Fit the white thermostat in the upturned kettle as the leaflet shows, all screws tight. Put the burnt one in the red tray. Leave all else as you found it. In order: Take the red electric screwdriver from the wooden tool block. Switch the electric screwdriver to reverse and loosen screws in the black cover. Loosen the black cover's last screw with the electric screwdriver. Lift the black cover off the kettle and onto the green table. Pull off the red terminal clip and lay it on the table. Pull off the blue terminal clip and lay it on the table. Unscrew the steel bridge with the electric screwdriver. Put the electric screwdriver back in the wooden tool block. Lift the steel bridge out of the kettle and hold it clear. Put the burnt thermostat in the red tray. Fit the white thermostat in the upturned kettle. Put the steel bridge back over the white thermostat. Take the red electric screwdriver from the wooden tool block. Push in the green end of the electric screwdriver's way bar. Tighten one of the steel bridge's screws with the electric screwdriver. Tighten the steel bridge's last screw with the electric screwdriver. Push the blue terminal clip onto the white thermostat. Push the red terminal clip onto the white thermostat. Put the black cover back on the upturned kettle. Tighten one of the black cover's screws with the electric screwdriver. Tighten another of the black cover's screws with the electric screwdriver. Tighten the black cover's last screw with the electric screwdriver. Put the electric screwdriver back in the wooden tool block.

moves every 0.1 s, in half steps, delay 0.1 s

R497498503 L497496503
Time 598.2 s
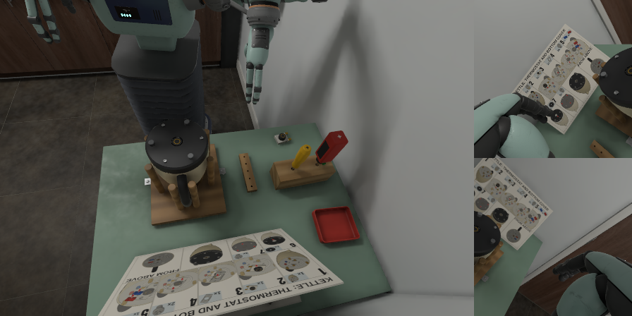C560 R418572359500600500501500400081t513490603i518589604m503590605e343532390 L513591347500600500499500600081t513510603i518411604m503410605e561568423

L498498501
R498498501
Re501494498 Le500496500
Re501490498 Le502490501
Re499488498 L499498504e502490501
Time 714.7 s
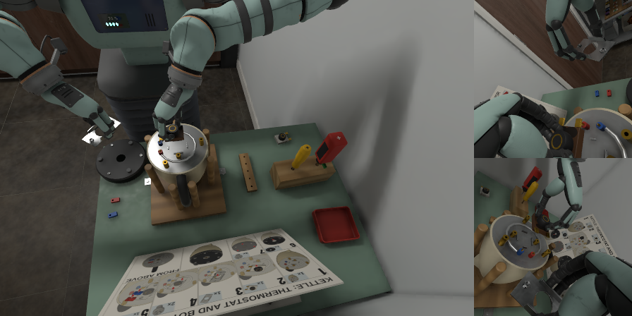C560 R431608323500600500588500452033t512517604i518561605m503562605e336566331 L470609325500600500551500586020t513477605i518444606m503445605e549548373

Re503514490 Lt501483495i499512496e504520499
Re505512491 L499498504e504518499
Re504514493 Le502518499
R501498502e504514493 Le502516499
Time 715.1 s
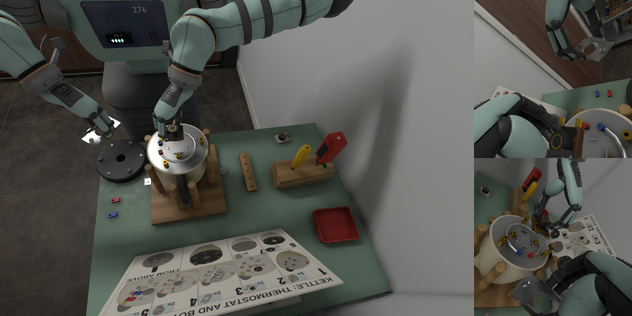C560 R431608323500600500588500452033t512517604i518561605m503562605e336569329 L470609326500600500551500586020t512477605i517444605m503445605e550552374

R499500502e504512493 L499498502e502514499
Re502510494 Le503514497
L500500500
R501498502e503506497 Le501506498
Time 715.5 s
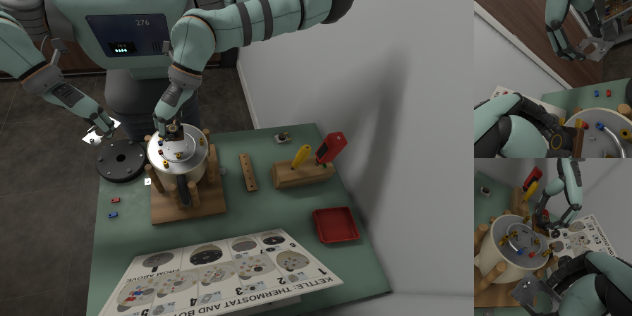C560 R431608323500600500588500452033t512517604i518561605m503562605e337572328 L470609326500600500552500586020t512477605i517444605m503445605e550555374

hold
hold
hold
hold
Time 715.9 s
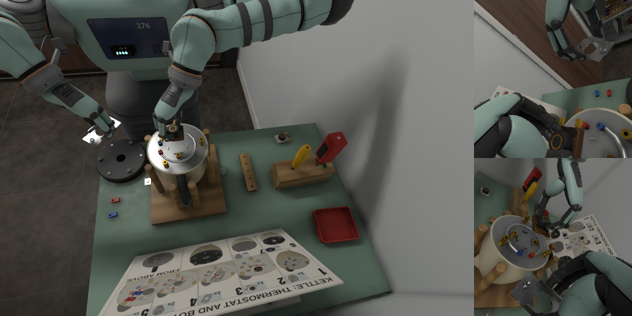C560 R431608323500600500588500452033t512517604i518561605m503562605e337572327 L470609325500600500551500586020t512477605i517444605m503445605e550556374

hold
L509498497500494500500
L522498488500488500500
R499498502 L540498479498480499500
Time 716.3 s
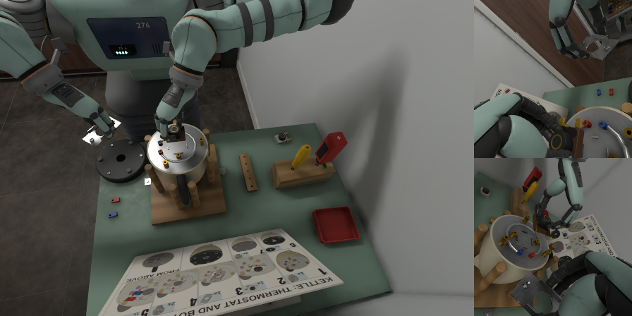C560 R431608323500600500588500452033t512517604i518561605m503562605e337572327 L471609324500600500549500587020t512477605i517444605m503445605e550556374

L557498469498472499500
L565498463500466500500
L566496461500464500500
L566494461500464500500
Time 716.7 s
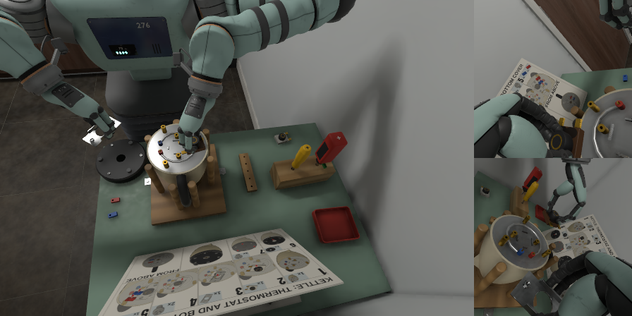C560 R431608323500600500588500452033t512517604i518561605m503562605e337572327 L484609317500600500528500596020t512477604i517444605m503445605e553557378

L566492459498464499500
L566490459499464498500
L568488460501464498500
L568484460498464499500
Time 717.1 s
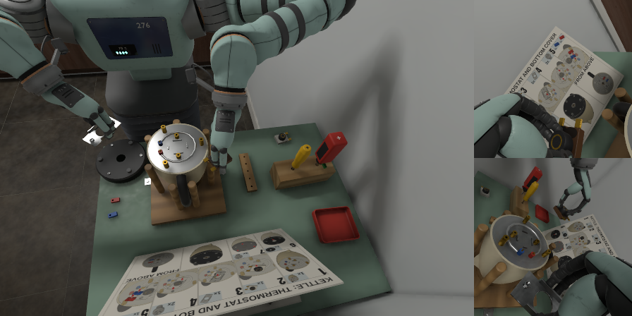C560 R431608323500600500588500452033t512517604i518561605m503562605e337572327 L499607307500600500501500600020t512477604i517444605m503445605e555557381

Rt503520495 L566482459498464499500
L566482461499464498500
L566482461499464498500
L566482461498464499500
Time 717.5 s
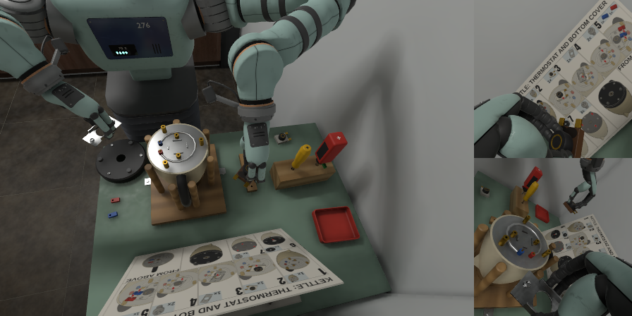C560 R431608323500600500588500452033t513517604i518562605m503562605e337572327 L515604298500600500473500596020t512477604i517444605m503445605e555557381

L564482461498464499500
L565486463501464498500e484490478
L564494467501464498500e483494474
L562502473499464498500
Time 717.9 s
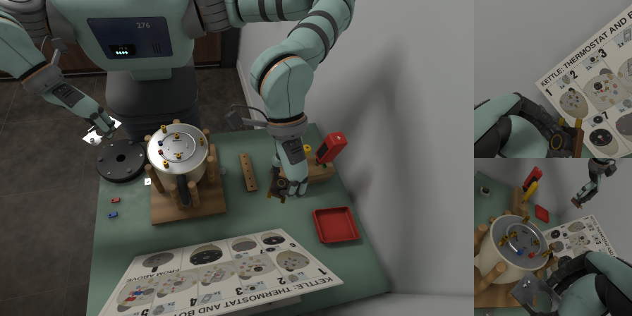C560 R431608323500600500588500452033t514516604i518562605m503562605e337572327 L530602289499600501448499585020t512477604i517444605m503445605e552556377

L562514481499464498500
L560524487498464499500
L559532492498464499500
L559542499499464498500
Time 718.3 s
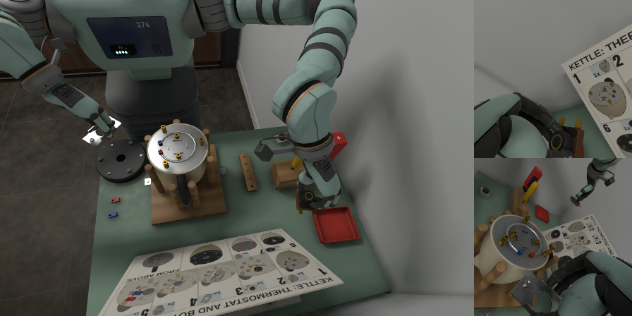C560 R431608323500600500588500452033t514516604i518562605m503562605e337572327 L544606285499600500426499567020t512477605i517444605m503445605e550557373

L558548503499464498500
Rt500520495 L557550505498466499500
L559550505500466500500
L557550505501464498500
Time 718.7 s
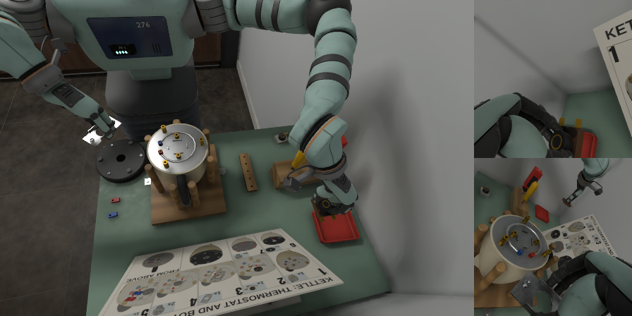C560 R431608323500600500588500452033t513516604i518562605m503562605e337572327 L557618285499600500411499545020t512477605i517444605m503445605e550562370

L557552505499464498500
L558552503498464499500
L560552503500464500500
L559556505501466498500
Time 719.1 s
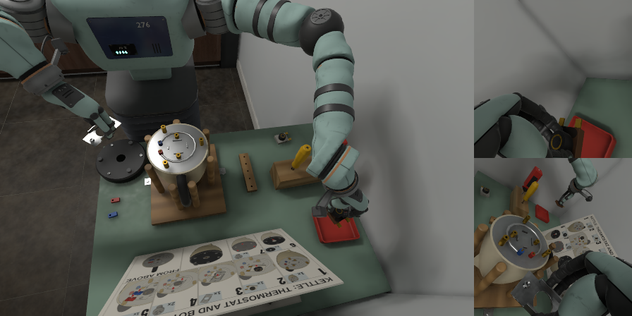C560 R431608323500600500588500452033t513517604i518561605m503562605e337572327 L571630285499600500402499518020t512477605i517444605m503445605e549569365

L555560506499466498500
L543560509498472499500
L529558509498478499500
L516556511499488498500
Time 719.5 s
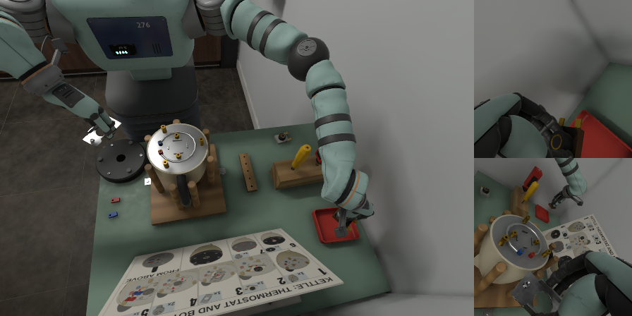C560 R431608323500600500588500452033t513517604i518561605m503562605e337572327 L583644286499600500400499494020t512477604i517444605m503445605e544580358

L503554511
L499542510
L498528508e490516491
L496512505
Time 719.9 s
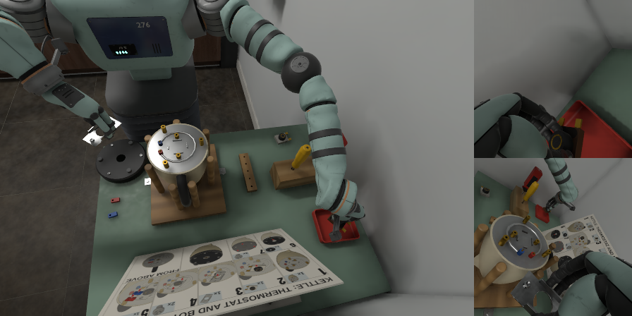C560 R431608323500600500588500452033t513517604i518561605m503562605e337572327 L584656288500600500400500491020t512477605i517444605m503445605e543588356

hold
hold
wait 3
L497494503
hold
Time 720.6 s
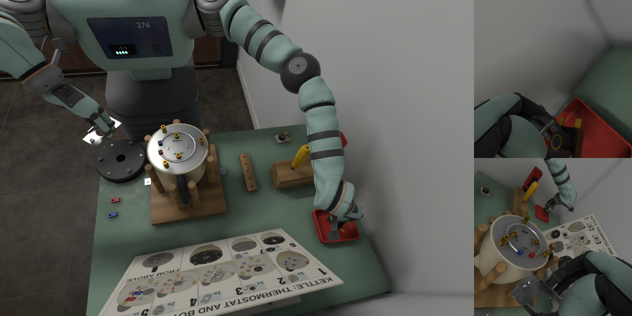C560 R431608323500600500588500452033t513517604i518561605m503562605e337572327 L584657288500600500400500491020t512477605i517444605m503445605e542588356

hold
hold
L496514505
L496532507
L496536507
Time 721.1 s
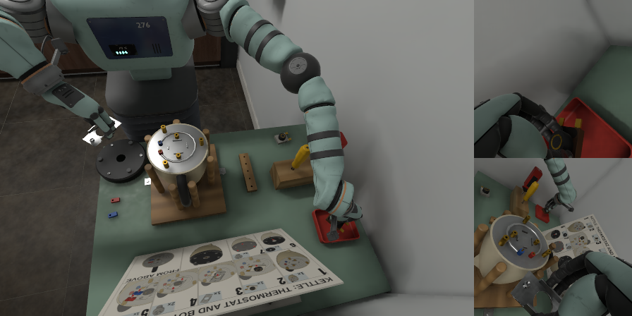C560 R431608323500600500588500452033t513517604i518561605m503562605e337572327 L584658288500600499400500491020t512477605i517444605m503445605e542589356

L496532507502500501500
L496524507t503483495m500504499
L498516506t502487496i500509497m500503499
L497506503t501496499i500503499m500501500
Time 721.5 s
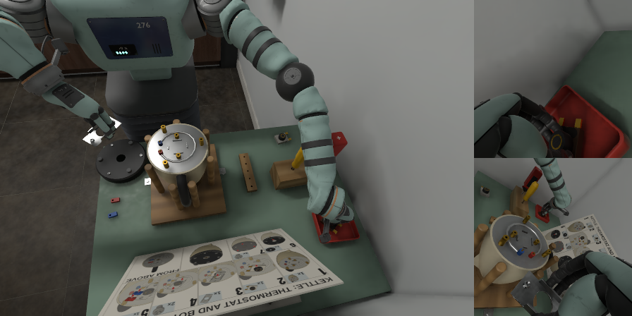C560 R431608323500600500588500452033t513517604i518561605m503562605e337572327 L583666289500600501400500491020t512477604i517444605m503445605e541594355

Lt500501500i500499500m500499500
Lt500501500
Lt500501500i500498500m500498500
Lt500502500i500498500m500497500
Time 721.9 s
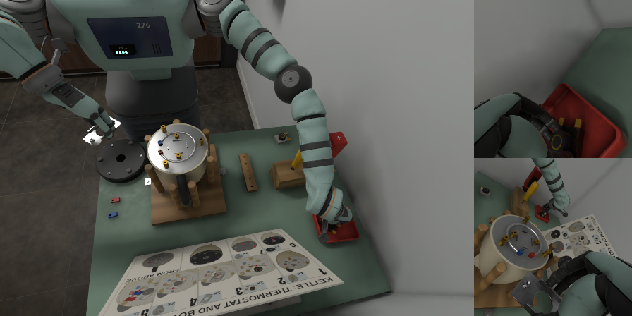C560 R431608323500600500588500452033t513517604i518561605m503562605e337572327 L583668289500600501400500491023t512479605i518443605m503444605e540595354

Lt500504500i500496500m500496500
hold
Lt500502500i500498500
hold
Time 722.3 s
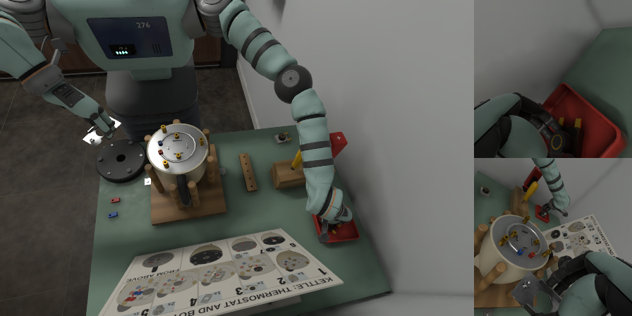C560 R431608323500600500588500452033t513517604i518561605m503562605e337572327 L583668289500600501400500491030t512482605i518439605m503440605e540595354

hold
Lt501500500
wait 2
L497486503
L497472503
L497452503
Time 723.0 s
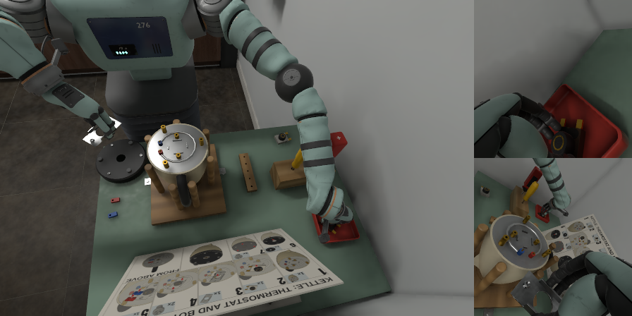C560 R431608323500600500588500452033t513517604i518561605m503562605e337572327 L583666289500600500400500491031t513483605i518439605m503439605e540594354

L496434507t500502500i500498500m500497500
L487428515500506500500
L480430523500514500500t500502500i500498500
L477438527500514500500e527444535
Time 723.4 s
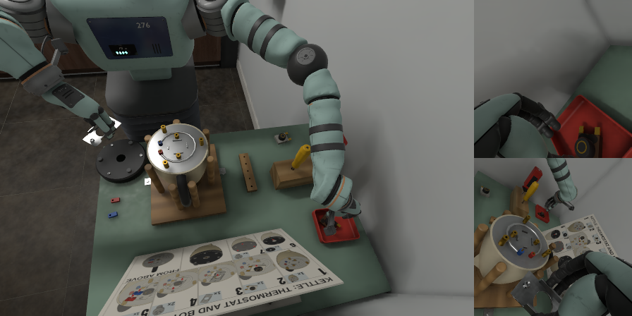C560 R431608323500600500588500452033t513517604i518561605m503562605e337572327 L581653291500600500400500494034t513484605i518437605m503437605e546584359

L479446527500512500500e520452531
L480448525501512502500
L477448527501514502500
L472434531502520501500
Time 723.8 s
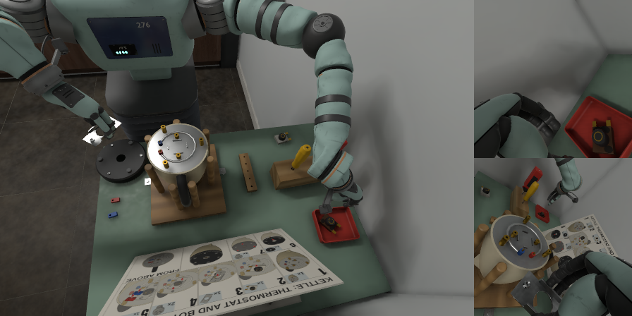C560 R431608323500600500588500452033t513517604i518561605m503562605e337572327 L577641296500600500400500505036t513485605i518437605m503437605e552573368

L465422540502524501500
L465418542502524501500
L468424538501522502500
L475444528501516502500
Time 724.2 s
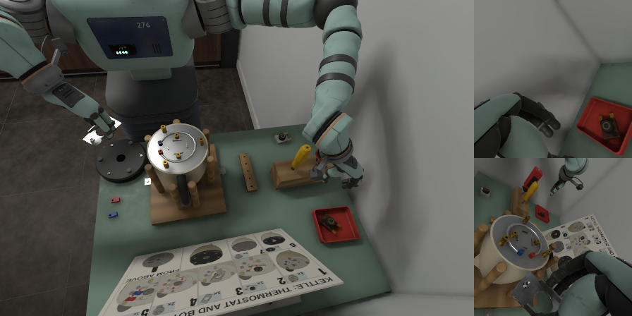C560 R431608324500600500588500452033t513517604i518561605m503562605e337572327 L570625304500600500402501522036t513485605i518436605m503437605e557563381

L485464516502510501500
L493482508
hold
hold
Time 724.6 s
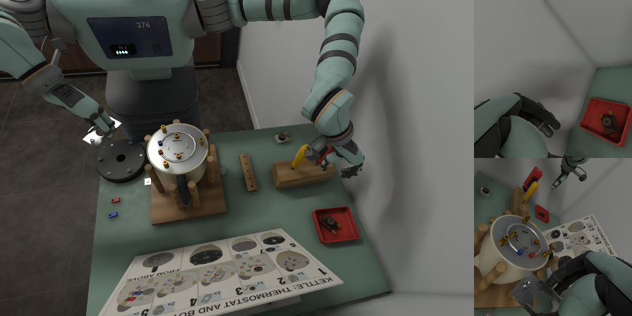C560 R431608323500600500588500452033t513517604i518561605m503562605e337572327 L567619307500600500404500529036t513485605i518436605m503437605e559560387

hold
hold
R498498501
Re502502499 L498498501e498494493
R499498502 Le494486492
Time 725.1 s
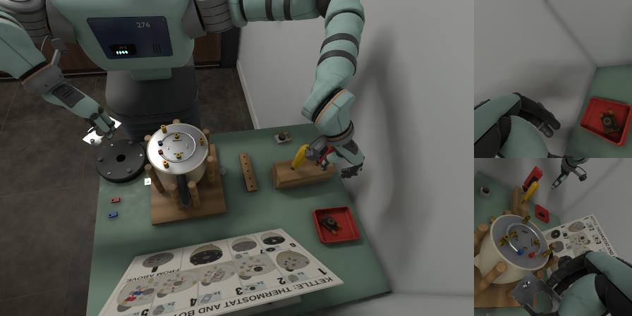C560 R431608323500600500588500452033t513517604i518561605m503562605e337572327 L567619307500600500404500528036t513485605i518436605m503437605e559560387

Re501494502 Le494484492
R497500503e501494504 Le496486493
R498500501500502500500e501494504 Le494482492
Re501492504 L499500502e493480489
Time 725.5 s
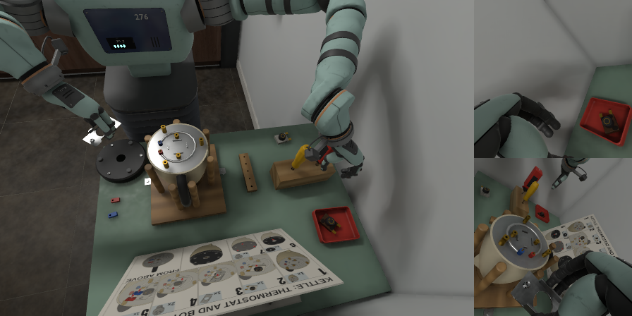C560 R431608323500600500588500452033t513517604i518561605m503562605e336571328 L567618307500600500404500528036t513485605i518436605m503437605e558557386

Re500492506 Le495482490
Re500490508 Le493476489
Re500488508 Le491474489
Re500492508 Le493480489
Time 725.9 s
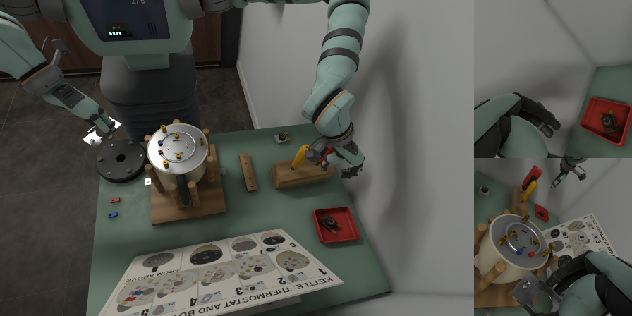C560 R431608323500600501588500452033t513517604i518561605m503562605e336568330 L567619307500600501404500528036t513485605i518436605m503437605e557552385

Re502490509 Le493480489
Re502488509 Le491478489
Re502490509 Le493480489
Re501490511 L498496501e491480489
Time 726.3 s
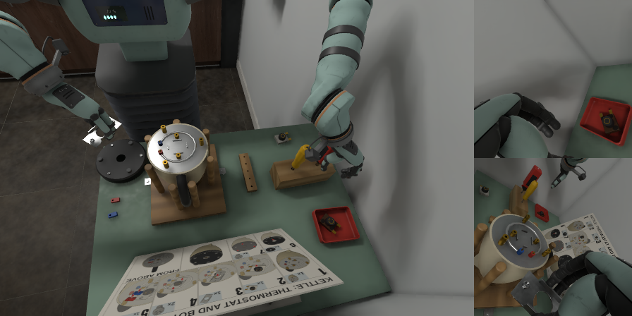C560 R431609323500600501588500452033t513517604i518561605m503562605e336565332 L567619307500600501404500528036t513485605i518436605m503437605e555547383

Re501488511 Le491478489
R499498504e501488511 Le491480489
Re501486511 Le491482489
Re501486511 Le489480488
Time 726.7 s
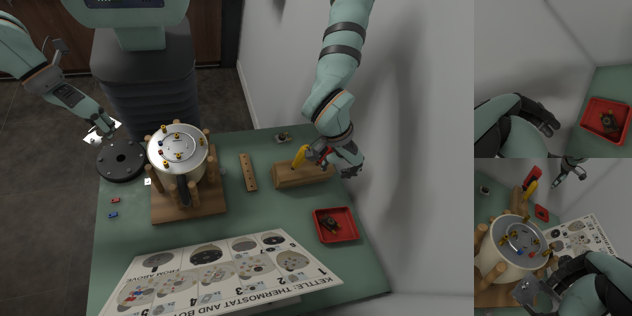C560 R431608323500600501588500452033t513517604i518561605m503562605e336562334 L567619307500600501404500528036t513485605i518436605m503437605e553542381

Re501488511 Le489480488
R498496501e502488509 L498496501e490484491
Re502490507 Le492490493
Re502492507 L499496504e495492494
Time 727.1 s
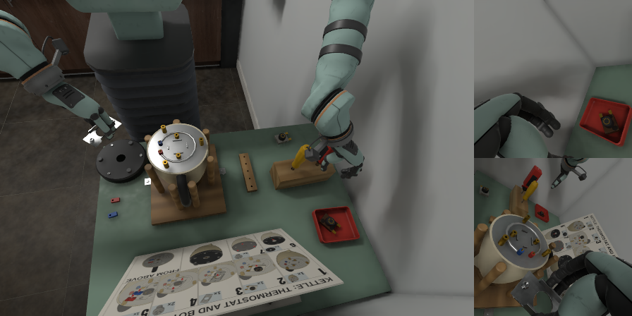C560 R431608323500600501588500452033t513517604i518561605m503562605e336559336 L567619307500600501404500528036t513485605i518436605m503437605e551537379

Re503492505 Le495492494
hold
R499496504e501498502 Le497498497
hold
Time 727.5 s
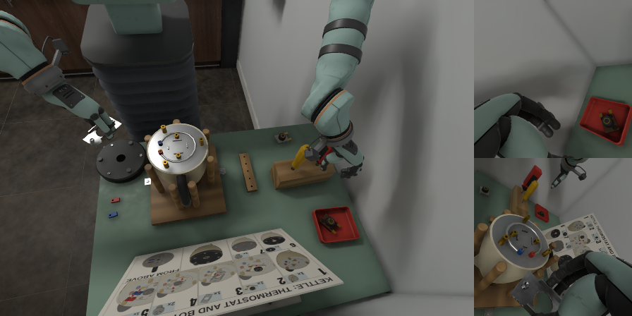C560 R431609323500600501588500452033t513517604i518561605m503562605e337558338 L567619307500600501404500528036t513485605i518436605m503437605e550536378

L498492501
hold
hold
hold
L494490513500504500500
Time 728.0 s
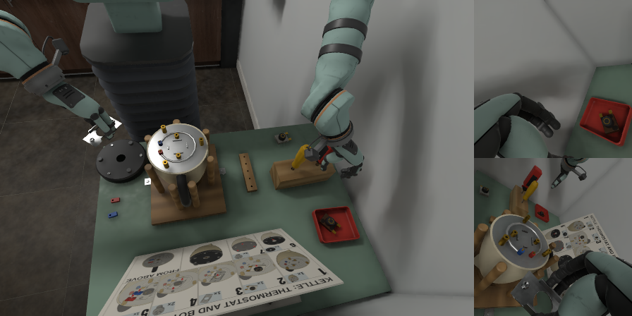C560 R431608323500600500588500452033t513517604i518561605m503562605e337558338 L567619307500600500404500528036t513485605i518436605m503437605e550535378

L486482525498508499500
L477470543498512499500
L467462561500518500500
L464460573502520501500
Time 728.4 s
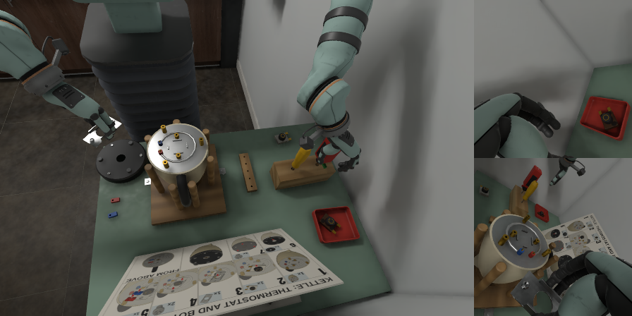C560 R431608323500600501588500452033t513517604i518561605m503562605e337557338 L564616312500600500406500534036t513485605i518436605m503437605e553531383

L462464576502520501500
L467480576502522501500
L474500572502522501500e518486558
L484524568501522502500
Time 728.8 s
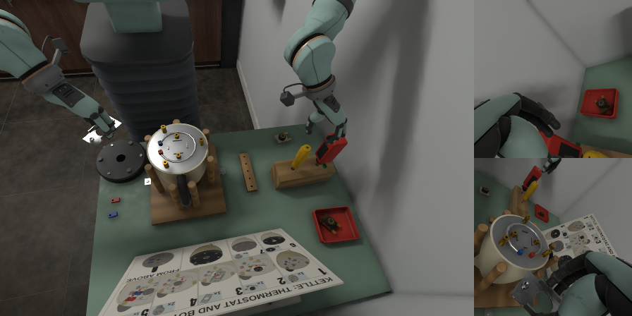C560 R431608324500600500588500452033t513517604i518561605m503562605e337557338 L557609328501600500413501549036t513485605i518436605m503437605e560525398

L490544568501522502500
L494558567500522500500
L496564568500522500500
L497566566500522500500
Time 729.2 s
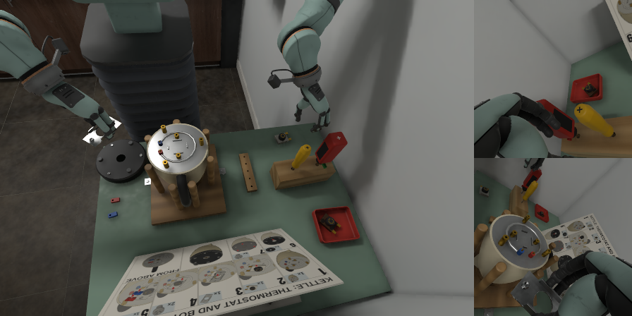C560 R431608323500600500588500452033t513517604i518561605m503562605e337558338 L554619343500600500422501563036t513485605i518436605m503437605e563527409

L497568564500522500500
L499570560500522500500
L498572554499520502500e504534501
L499576544499512502500e502544486
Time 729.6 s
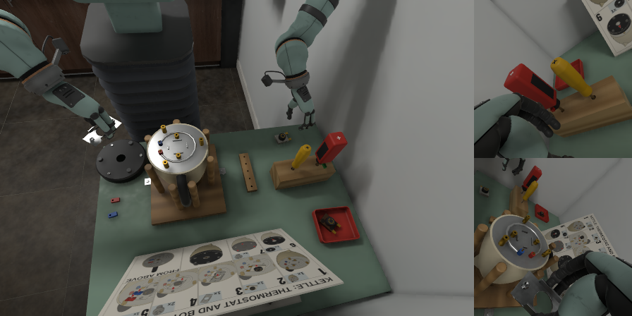C560 R431608324500600500588500452033t513517604i518561605m503562605e337558338 L554635357501600500435501576036t513485605i518436605m503437605e565534414

L502580536
L502580528
L502572521e496562493
L502552515
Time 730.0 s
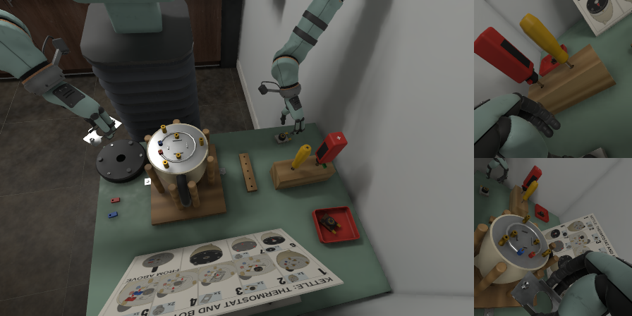C560 R431608323500600500588500452033t513517604i518561605m503562605e337558338 L555653365500600500439500579036t513485605i518436605m503437605e565545411

L501530511
L498512506
hold
hold
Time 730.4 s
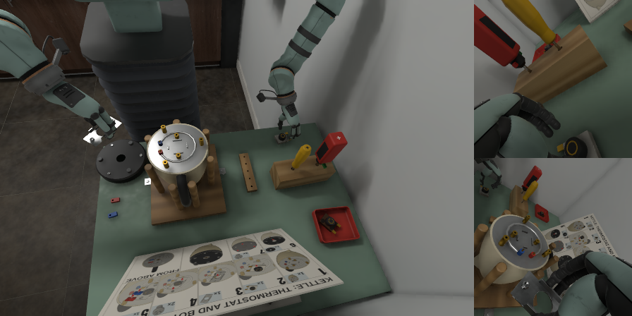C560 R431608324500600500588500452033t513517604i518561605m503562605e337557338 L555662367500600500439500579036t513485605i518436605m503436605e564553410

hold
hold
L500498500
hold
L500496500
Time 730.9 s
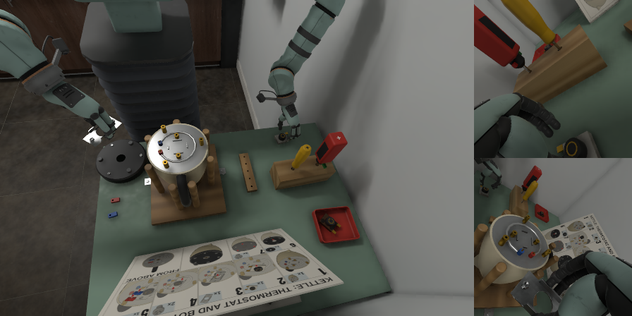C560 R431608324500600500588500452033t513517604i518561605m503562605e337557338 L555662367500600500439500579036t513485605i518436605m503436605e564553410

hold
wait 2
L497506503
L495514503
L495514503e498520506
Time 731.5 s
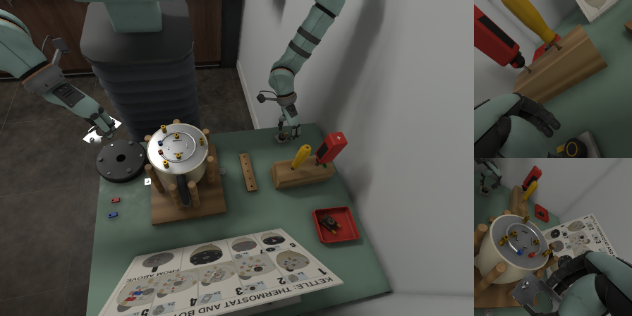C560 R431608324500600500588500452033t513517604i518561605m503562605e337557338 L555663367500600500439500579036t513485605i518436605m503436605e564554410

L497514503501498498500e497522503
L497516503e496520499
L495514503
Rt502520495i500486496
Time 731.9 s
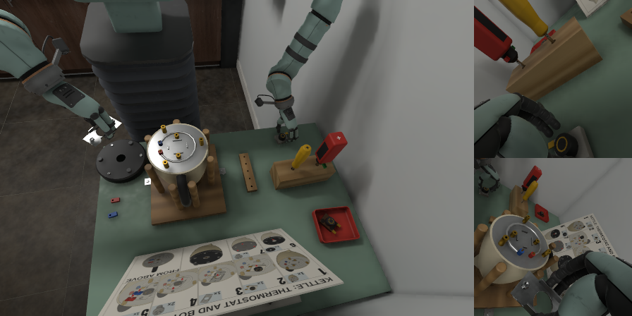C560 R431608324500600500588500452033t513517604i518561605m503562605e337557338 L555667367500600500438500578036t513485605i518436605m503437605e563558410

L498500501
hold
Lt500494500i500505500m500505500
hold
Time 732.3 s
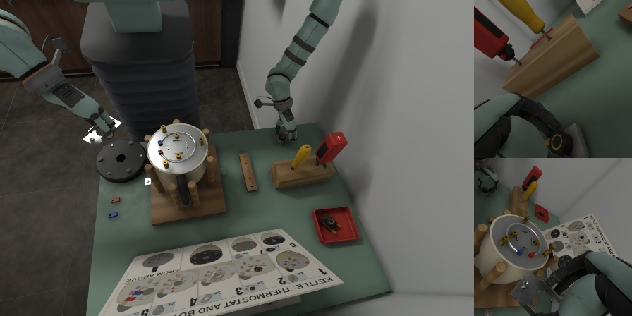C560 R431608323500600500588500452033t513516604i518561605m503562605e337557338 L554669367500600500438500578036t513485605i518436605m503437605e563559410

Li500505500m500505500
Lt500495500i500506500m500505500
Lt500496500i500506500m500505500
Lt500501500i500501500m500505500
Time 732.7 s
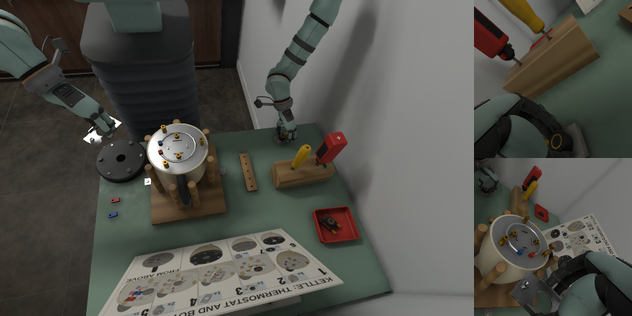C560 R431608324500600500588500452033t513516604i518561605m503562605e337557338 L554669367500600500438500578024t513479605i518442606m503442605e563559410

Lt500499500i500502500m500501500
Lt501492498i500506498m501501499
Lt501485496i500509497m501502498
Lm500503498
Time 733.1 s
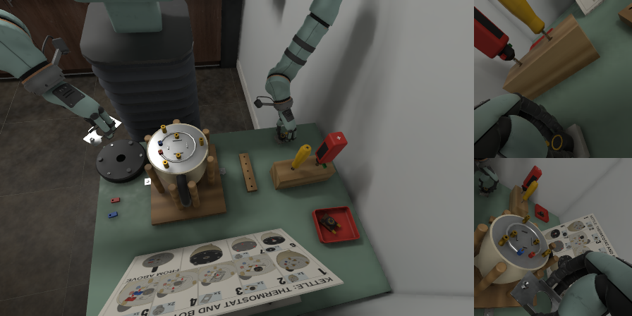C560 R431608324500600500588500452033t513516604i518561605m503562605e337557338 L554669367500600500438500578022t513479605i518444606m503445605e563559410

Lm500504499
Lt501488497i499509498
hold
Lt501487497
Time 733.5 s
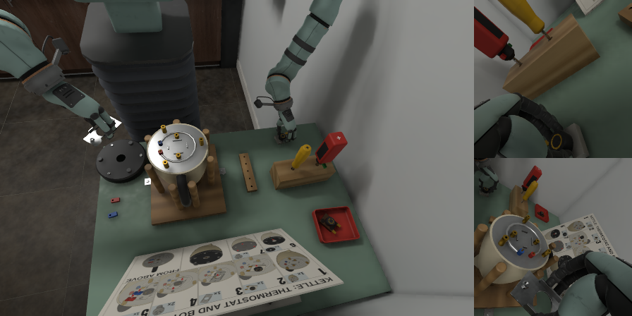C560 R431608324500600500588500452033t513516604i518561605m503562605e337557338 L554669367500600500438500578021t513478604i518444605m503445605e563559410

hold
Li499510497e502506515
Lt501486496e503516539
Le502524555
